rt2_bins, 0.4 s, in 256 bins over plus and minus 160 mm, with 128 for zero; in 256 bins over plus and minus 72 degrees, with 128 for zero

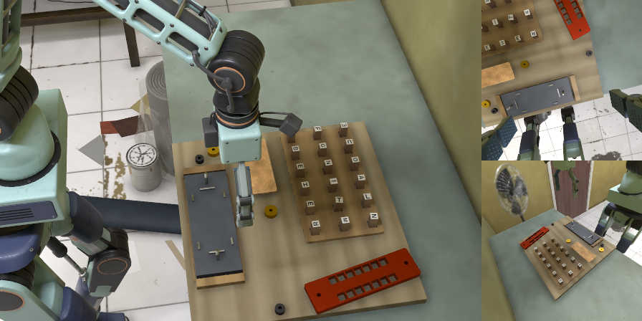R 411 -173 271, 0 0 -100, 0 -100 0, 138. Base. Camera 324 -823 1162, 9 62 -78, 99 -15 0

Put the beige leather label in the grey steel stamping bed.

0 128 130 127 128 128 131 0 128 128 128
